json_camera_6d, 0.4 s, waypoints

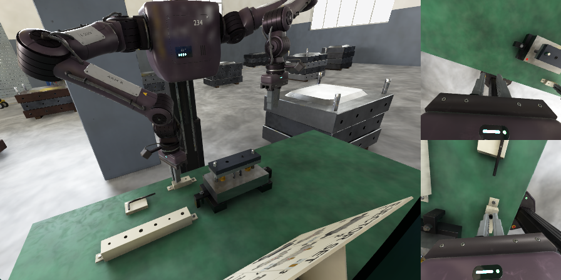R -128 142 718, 7 89 46, -70 -28 65, 8. L 244 -136 752, 7 89 45, -76 34 -56, 25. Base. Camera 481, -7 -89 -45
{"right": {"position": [-0.128, 0.142, 0.718], "rotation": [-0.708, 0.367, -0.603, -0.703, -0.282, 0.653], "gripper": 0.008}, "left": {"position": [0.244, -0.136, 0.752], "rotation": [0.652, 0.302, -0.695, -0.755, 0.343, -0.559], "gripper": 0.025}, "base": [0.000, 0.000, 0.000]}

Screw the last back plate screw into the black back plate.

{"right": {"position": [-0.127, 0.135, 0.715], "rotation": [-0.708, 0.367, -0.603, -0.702, -0.282, 0.653], "gripper": 0.000}, "left": {"position": [0.244, -0.136, 0.752], "rotation": [0.652, 0.303, -0.695, -0.755, 0.343, -0.559], "gripper": 0.025}, "base": [0.000, 0.000, 0.000]}
